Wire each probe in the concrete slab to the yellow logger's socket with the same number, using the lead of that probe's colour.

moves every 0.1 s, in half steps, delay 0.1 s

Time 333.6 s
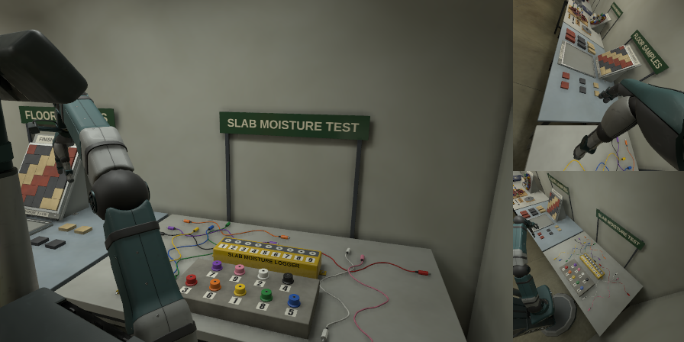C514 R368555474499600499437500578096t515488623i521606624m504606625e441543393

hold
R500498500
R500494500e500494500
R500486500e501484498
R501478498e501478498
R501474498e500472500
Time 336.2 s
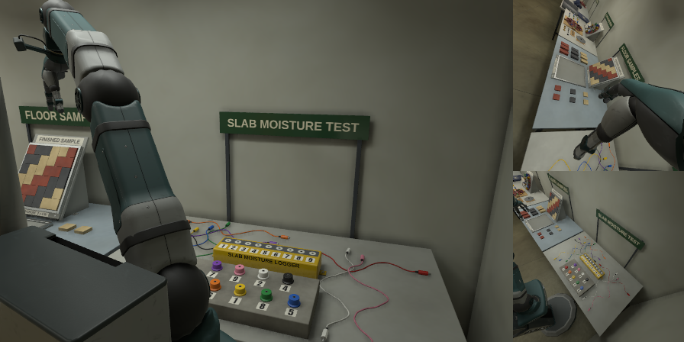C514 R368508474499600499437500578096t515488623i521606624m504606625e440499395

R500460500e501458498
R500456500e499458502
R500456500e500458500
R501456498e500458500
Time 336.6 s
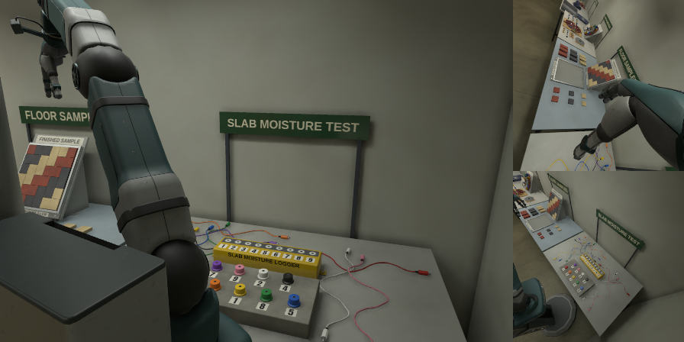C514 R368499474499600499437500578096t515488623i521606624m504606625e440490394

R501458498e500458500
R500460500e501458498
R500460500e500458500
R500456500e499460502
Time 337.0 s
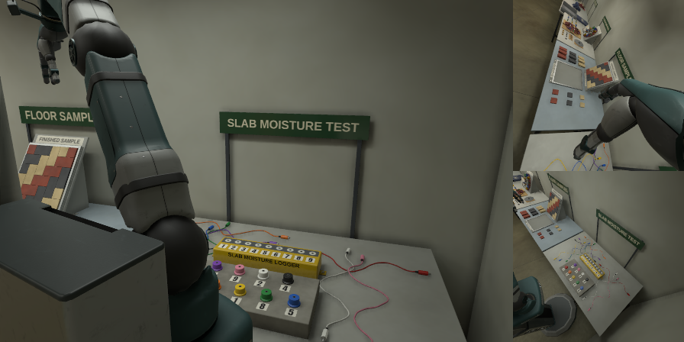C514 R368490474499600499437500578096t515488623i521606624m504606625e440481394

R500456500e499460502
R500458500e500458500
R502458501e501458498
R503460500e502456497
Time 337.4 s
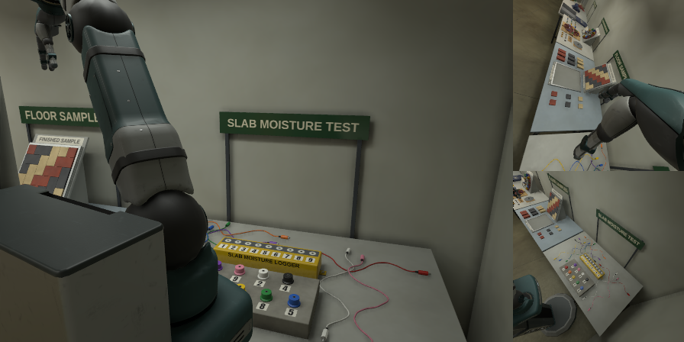C514 R368480474499600499437500578096t515488623i521606624m504606625e439472395

R501460498e501458498
R500458500e499460502
R500458500e500458500
R500460500e501456498
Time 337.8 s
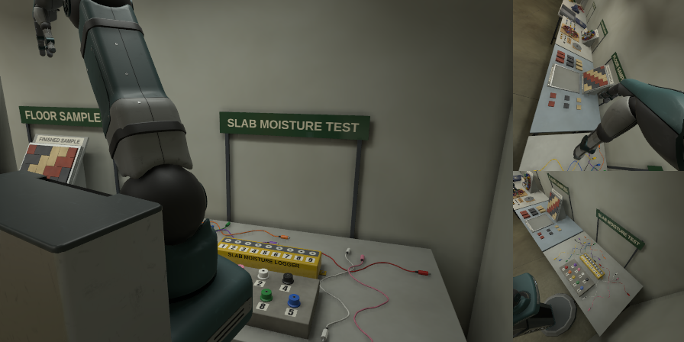C514 R368471474499600499437500578096t515488623i521606624m504606625e440463394

R501456498e500458500
R501456498e500458500
R500462500e501456498
R500468500e505452494
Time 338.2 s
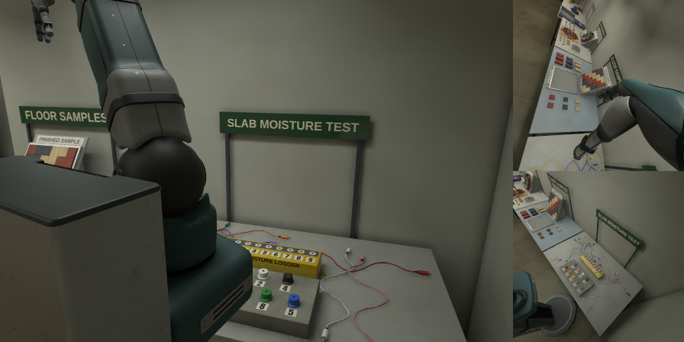C514 R368462474499600499437500578096t515488623i521606624m504606625e440454394

R500472500e506456492
R501480498e504472495
R500488500e501488498
R500494500
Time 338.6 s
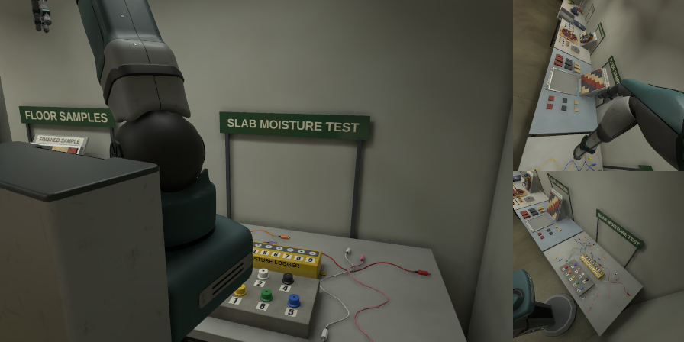C514 R368457474499600499437500578096t515488623i521606624m504606625e441445393

hold
hold
Rm500499500
Ri498500500m500488501
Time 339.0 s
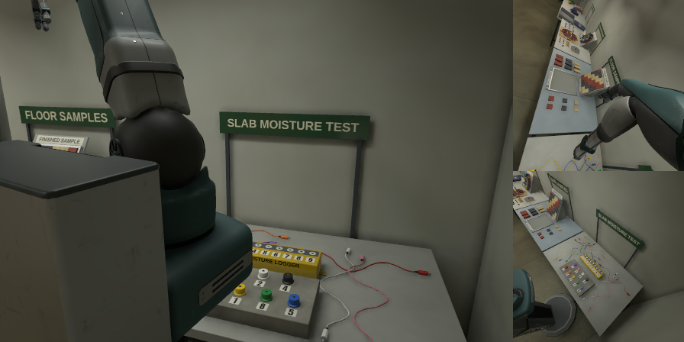C514 R368456474499600499437500578096t515488623i521606624m504606625e441445393

Ri496500500m500457488
Ri495500500m501442464
Ri496500500m502454454
Rm502478464
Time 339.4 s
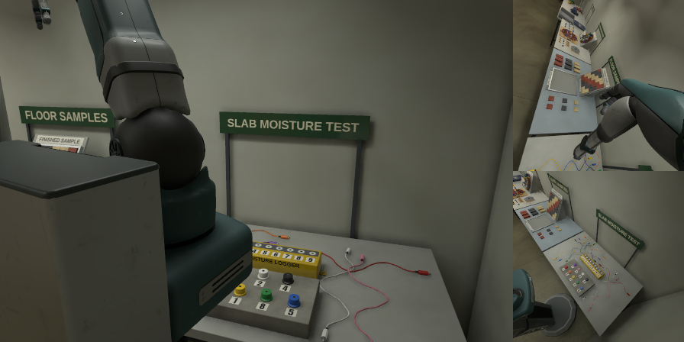C514 R368456474499600499437500578077t515488623i517605624m505555604e441445393

hold
Rm501498493
Rm500499495
R514508498t500510501i500485501
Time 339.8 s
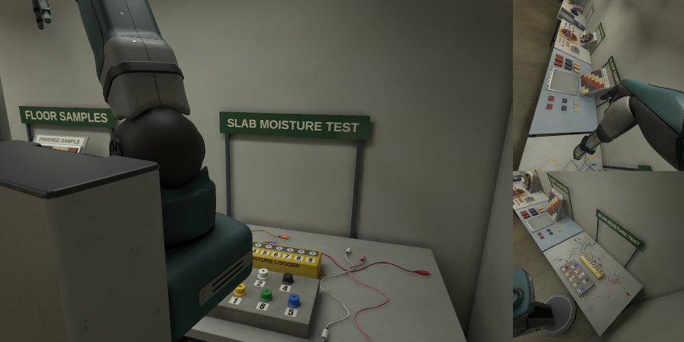C514 R368456474499600499437500578072t515488623i516605624m506544576e441445393

R544524496501502498500t500512501i500483499
R574540490501504496500t500513501i500485496
R595552486499508494500t500510497i500487484
R605558486499510494500t500511491i500489484
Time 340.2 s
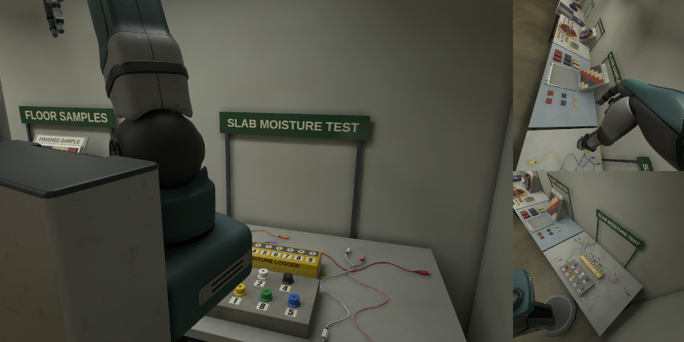C514 R382464472501600500440501580047t515502624i516585620m506543575e452437383

R607564487498510493500t501513483i501490488
R607566487496510492500t500510485i501492496
R610564487498512493500t501511490i501497499
R611564485498514493500t499502499i500497499
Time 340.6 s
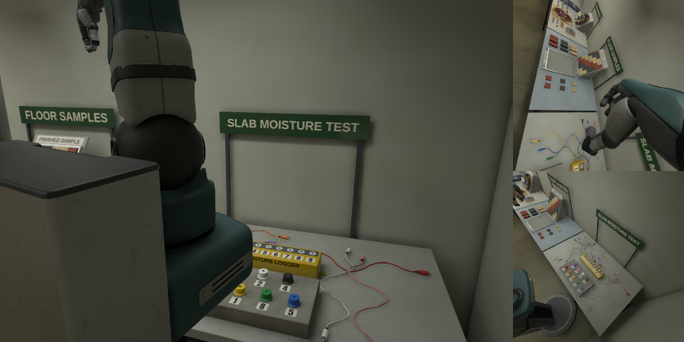C514 R401476470505600498445504584029t516515609i516574608m506543575e461432373

R611564485497514495500t500510498i501490496m500500497
R608564485497514495500t500503499i500499500m500501500
R608566485497516495500t501509496i501493498m500500498
R610566482498518496500t501499499i499504502m500500501
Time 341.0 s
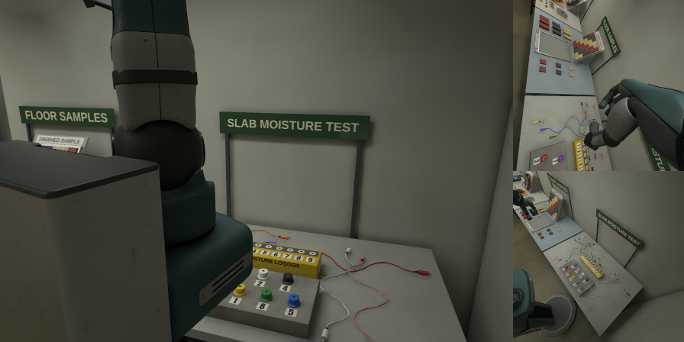C514 R424490466508600496455508589019t516523607i517569606m506544573e469430363

R610564482499518494500t500501499i500497499
R610564482499518494500t500497501i499504502
R610566482499520494500m500500501
R610566482499520494500
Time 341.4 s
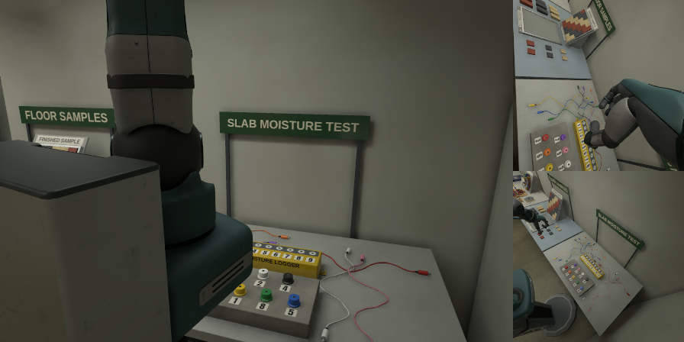C514 R449506461511599494470509595019t517523606i517570607m506543574e472430354

R610566480501522496500
R611566478501522496500
R610566477501522496500
R610568477501524496500
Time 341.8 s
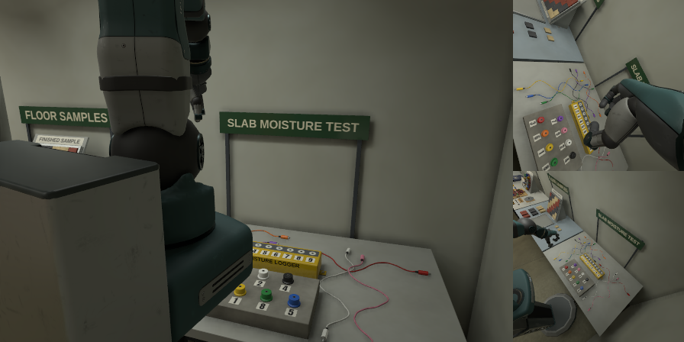C514 R469519457512599492484509598020t517522606i517571608m506543574e471430352

R610568477502524494500
R609568474504524495500
R609568471504526495500
R609568471505526494500
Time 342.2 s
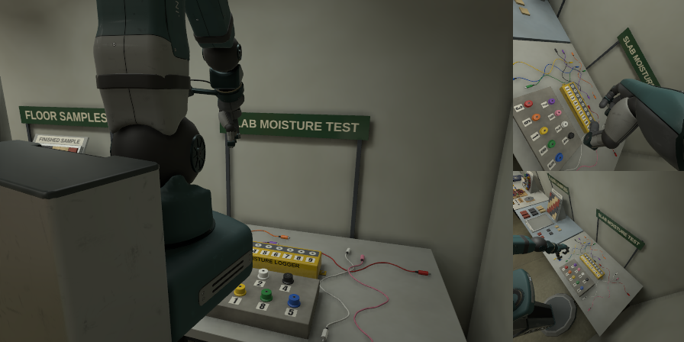C514 R493536451513599492505507600020t517522606i517571608m506543574e471430357

R609568471505524494500
R609568468503524492500
R607570467506524492500
R607570467507524491500
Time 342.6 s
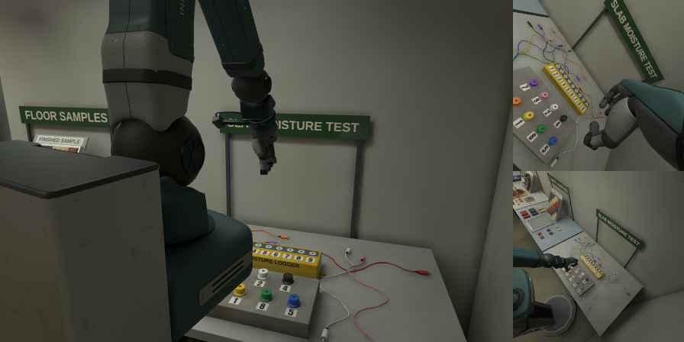C514 R512549446515599492521504598020t517522606i517571608m506543574e475430365

R605570463507524491500
R605570463506524489500
R604572462507522488500
R602572461507522488500
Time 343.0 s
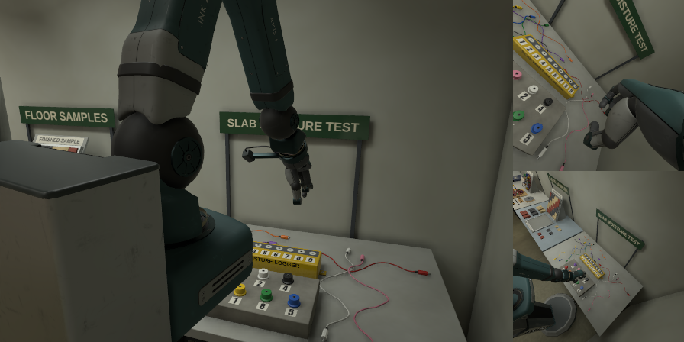C514 R533564439520598494538498592020t517522606i517571608m506543574e487434378

R600572459507522485500
R599572458508520483500
R597572457508520483500
R592570458506518482500
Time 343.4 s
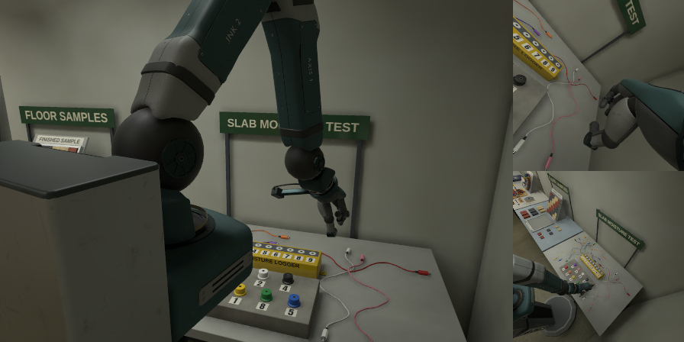C514 R553579431529596496551488585020t517522606i517571608m506543574e506444389

R581564462506514482500
R567554466505512484500
R552542472505510487500
R536530480503506490500
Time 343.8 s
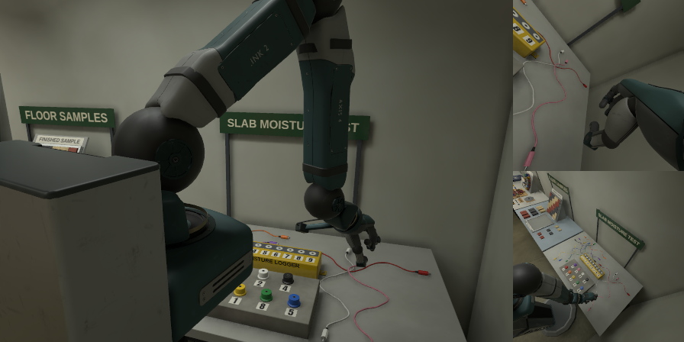C514 R569591423539592497558478579020t517522606i517571608m506543574e524459393

R517514491
R505504497500500497500
hold
hold
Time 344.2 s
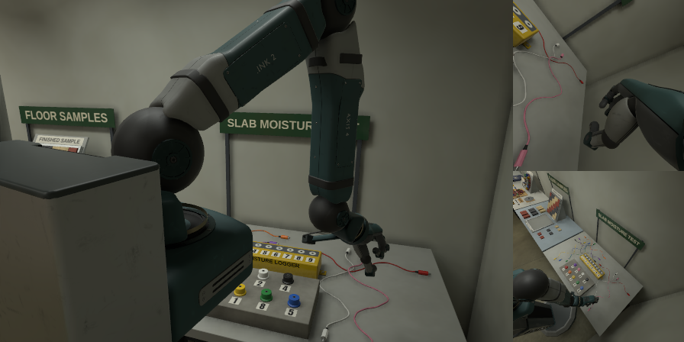C514 R573594421542591497558476578020t517522606i517571608m506543574e529464394

B500500501
B500500506
B500500513
B500500520
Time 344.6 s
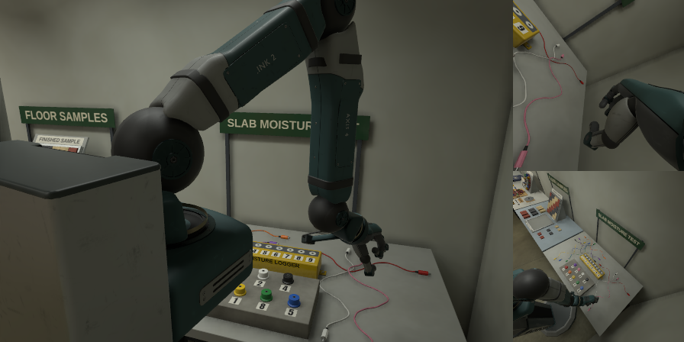C514 R572594423542591497557475578020t517522606i517571608m506543574e529464394

B500500526
R499500502 B500500533
B500500540
B500500546
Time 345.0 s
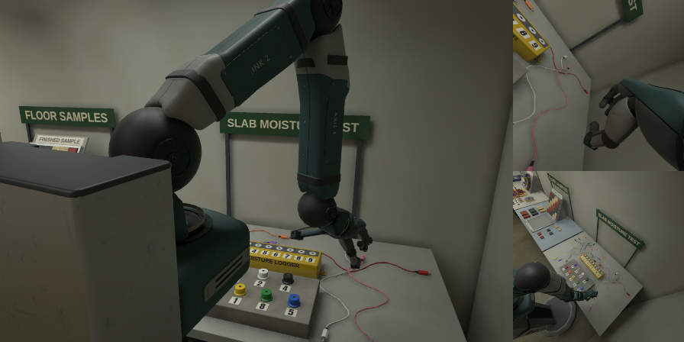C514 R565594432542591501550475583020t517522606i517571608m506543574e525464399

B500500552
B500500557
R499500502 B500500562
B500500567
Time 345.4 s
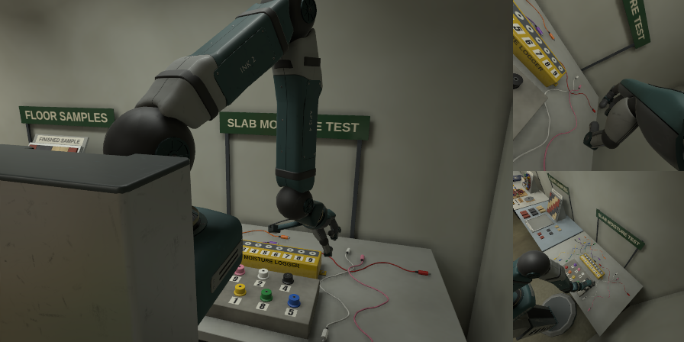C514 R549594447542591508537475590020t517522606i517571608m506543574e515464407

B500500571
B500500575
B500500578
B500500580
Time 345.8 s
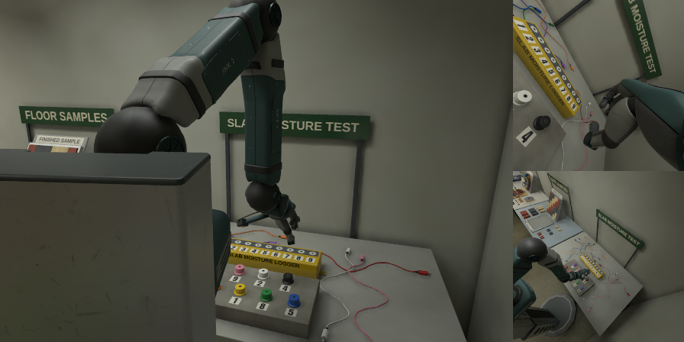C514 R525594463539591517516475596020t517522606i517571608m506543574e501464417

B500500582
B500500584
B500500585
B500500586
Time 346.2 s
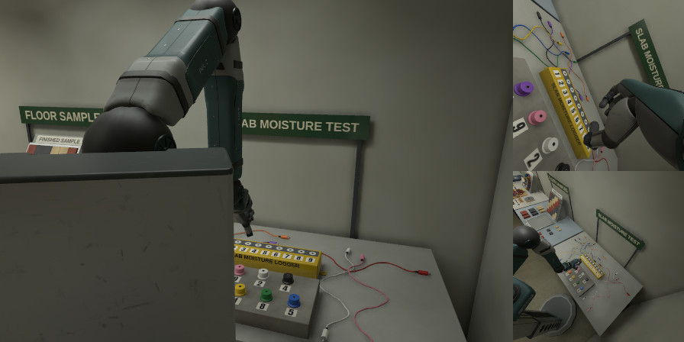C514 R489594475533591527489475596020t517522606i517571608m506543574e477464425

B500500585
B500500585
B500500583
B500500581
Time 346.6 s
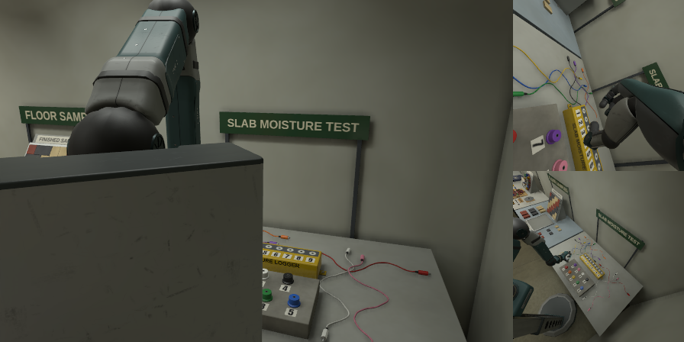C514 R460594478526591533468475591020t517522606i517571608m506543574e461464425

B500500578
B500500575
B500500572
B500500568
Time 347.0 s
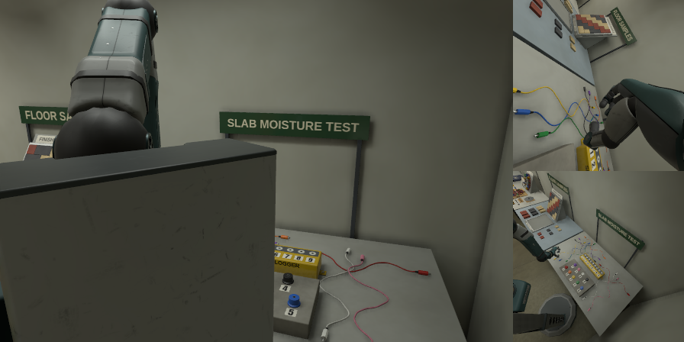C514 R425594472517591539446475580020t517522606i517571608m506543574e438464421

B500500563
B500500558
B500500553
B500500547
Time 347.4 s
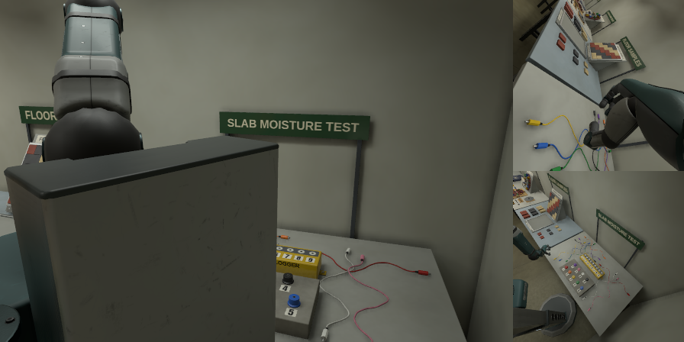C514 R405594464510591541433475571020t517522606i517571608m506543574e427464417

B500500541
B500500534
R502498501 B500500528
B500500521
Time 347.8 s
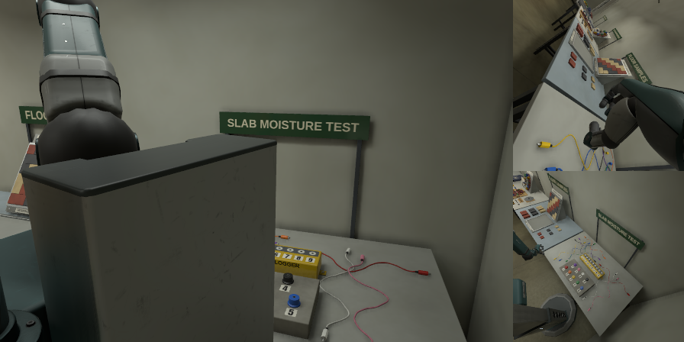C514 R392594457505591542426475562020t517522606i517571608m506543574e418464412

R500500500 B500500514
R500500500 B500500507
B505500502
B517500500
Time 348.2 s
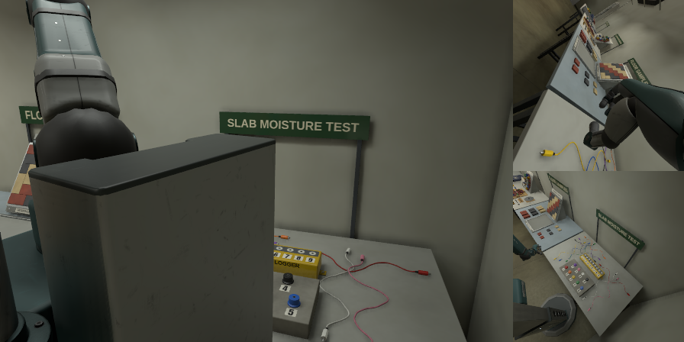C514 R388594454504591542423475560020t517522606i517571608m506543574e415464409

B532500499
B545500499
B553500499
R499502502 B554500500
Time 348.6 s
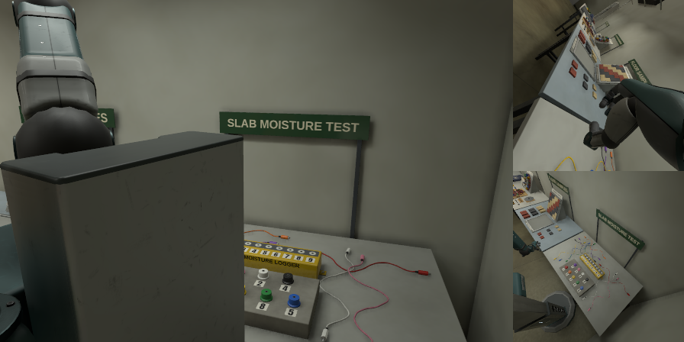C514 R375594462504591542424475560020t517522606i517571608m506543574e405464416

B549500500
B538500500
B523500500
B508500499
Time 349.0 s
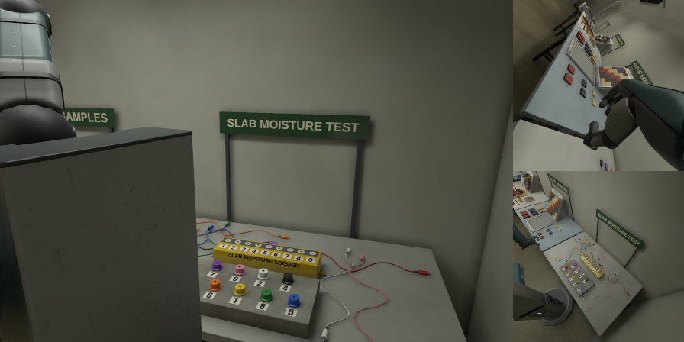C514 R358594472504591542424476560020t517522606i517571608m506543574e387464426

B500500493
B498500485
B499500475
R498502503 B500500466
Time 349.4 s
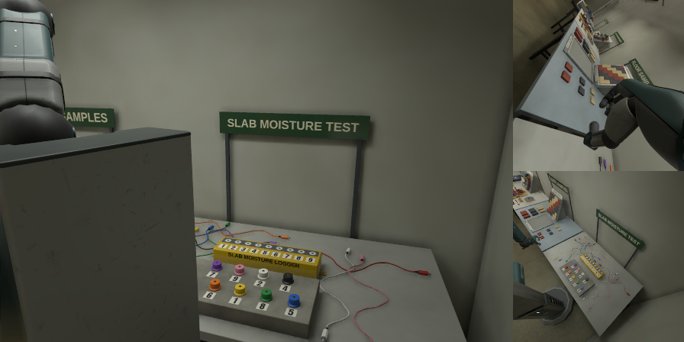C514 R363594475506591542426475563020t517522606i517571608m506543574e388464429

R502500501 B501500458
B500500450
R502500501 B500500443
B500500437
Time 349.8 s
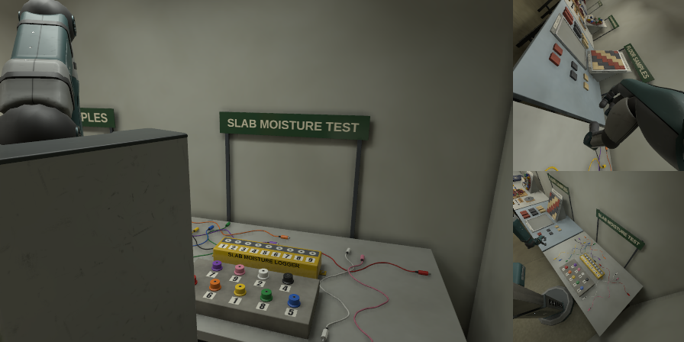C514 R377594483511590541434476571020t517522606i517571608m506543574e395464434

B500500432
B500500427
B500500423
R503500500 B500500420
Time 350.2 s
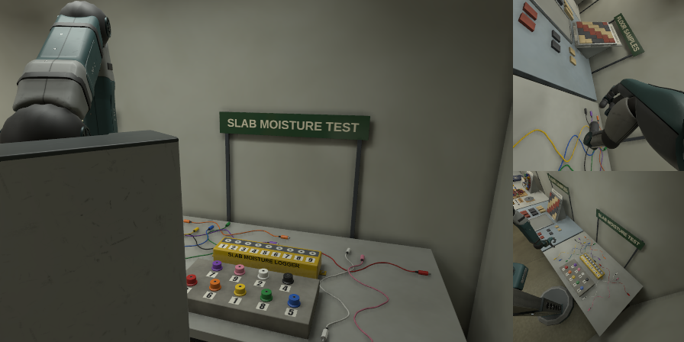C514 R404594492519590538451476583020t517522606i517571608m506543574e410464440

B500500418
B500500417
B500500417
B500500419
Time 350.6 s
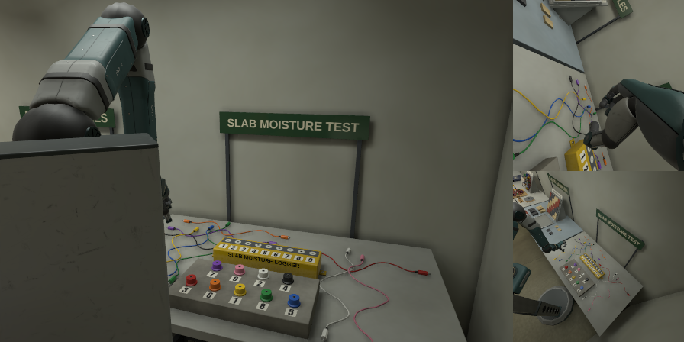C514 R437594496528590532473476593020t517522606i517571608m506543574e430464443

R500498500502500501500 B500500422
B500500425
R500500500500500500500 B500500429
B500500434
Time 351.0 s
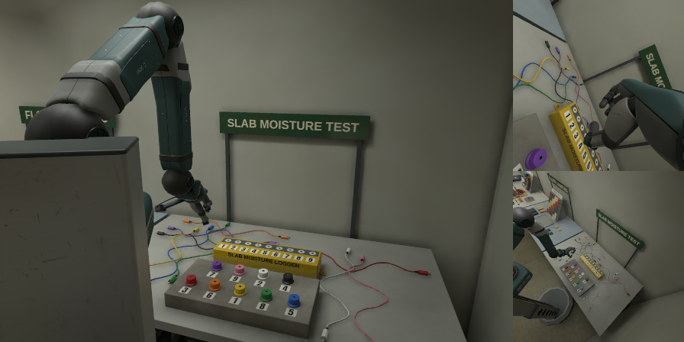C514 R468594491535590525495475597020t517522606i517571608m506543574e450464442

B500500440
B500500447
B500500454
B500500462
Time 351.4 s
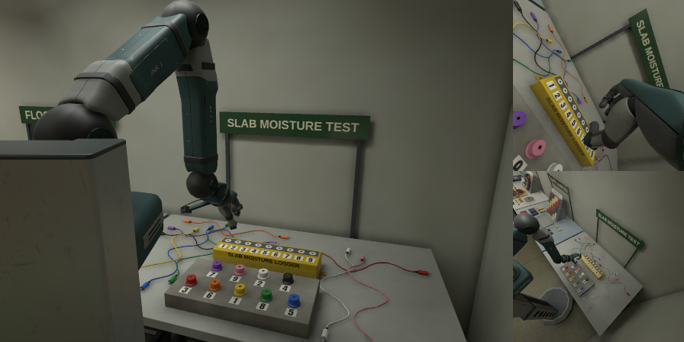C514 R492594483539590518514475596020t517522606i517571608m506543574e467464437

R498500499 B500500471
B500500480
R499500502 B500500489
R499500502
